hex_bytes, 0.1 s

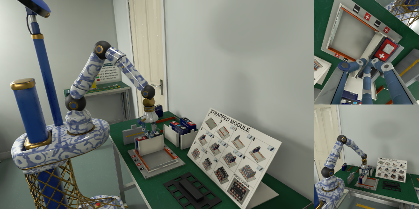R -65 538 995, -1 100 -2, -45 1 89, 0, tips 0 -8 146, 5 4 146, -5 4 146. Base. Camera 665, -2 34 94, 100 6 0

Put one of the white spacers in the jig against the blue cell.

80082A802800800800BCC800800800800800800800800800800800800
